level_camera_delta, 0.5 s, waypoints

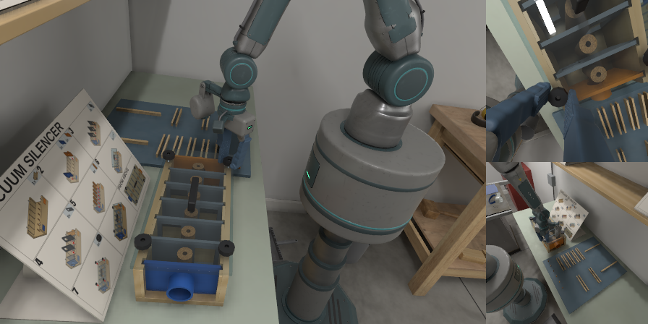R 22 494 695, -1 100 0, -77 -1 64, 29. Base. Camera 621, 8 58 81, 99 -14 0

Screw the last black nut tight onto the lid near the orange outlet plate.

R503500501500516499490 B500500500
